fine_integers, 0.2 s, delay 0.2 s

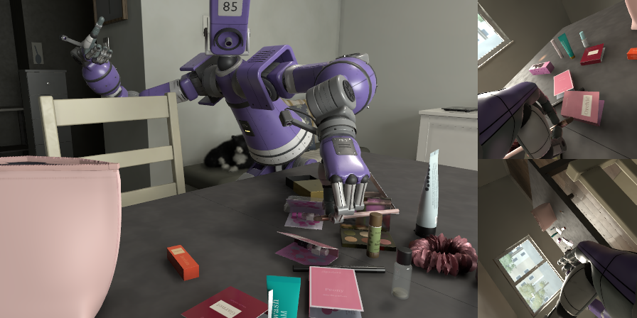R 532 -96 387, -12 79 60, 30 61 -74, 96, tips 15 -13 123, 21 106 124, 4 107 125, -12 107 122. L 486 712 39, 6 2 -100, -59 -80 -5, 0, tips 18 -36 106, 19 -55 108, 6 -44 65, -10 -42 57. Camera 963 1039 268, -63 -74 -22, -76 65 0
53153,-9596,38724,-8921,-2527,-2312,9600,1457,-1253,12274,2118,10614,12406,377,10675,12497,-1223,10722,12165,48558,71160,3924,-29432,9731,-705,0,1774,-3579,10614,1907,-5463,10793,638,-4439,6461,-1001,-4220,5717

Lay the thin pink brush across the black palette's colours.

53153,-9583,38733,-8921,-2524,-2309,9600,1463,-1252,12275,2109,10531,12365,386,10609,12472,-1215,10628,12168,48651,71080,1417,-29535,9743,-1511,25,1758,-3892,10467,1917,-5206,10612,637,-4443,6456,-999,-4223,5710
